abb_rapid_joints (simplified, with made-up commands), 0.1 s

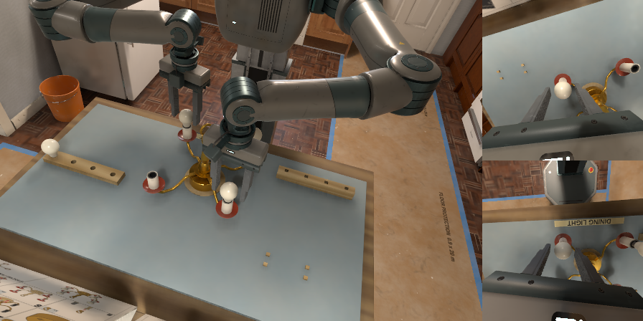R joints 80 31 -82 130 -96 97 109, 441 -99 140, 0 0 -100, 19 98 0, 62. L joints 90 26 -93 91 -91 87 -121, 648 105 141, 1 0 -100, -10 -99 0, 62. Torso joints 788. Base. Camera 1111 212 757, -67 -13 -73, -30 95 10
T_ROB_R: MoveAbsJ [80.0,31.3,-82.4,130.1,-95.6,97.3,108.9], v10, fine, tool0;
T_ROB_R: g_MoveTo 62.1;
T_ROB_L: MoveAbsJ [89.8,25.9,-93.0,91.0,-90.8,86.6,-120.8], v10, fine, tool0;
T_ROB_L: g_MoveTo 62.1;
Set_torso [788.4];
Set_base [0.0,0.0,0.0];

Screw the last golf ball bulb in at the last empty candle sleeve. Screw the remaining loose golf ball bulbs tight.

T_ROB_R: MoveAbsJ [82.7,31.0,-80.2,130.2,-91.3,98.7,109.5], v150, fine, tool0;
T_ROB_L: MoveAbsJ [91.8,25.9,-91.8,91.0,-88.9,88.6,-120.6], v150, fine, tool0;
Set_base [0.0,-0.1,0.0];
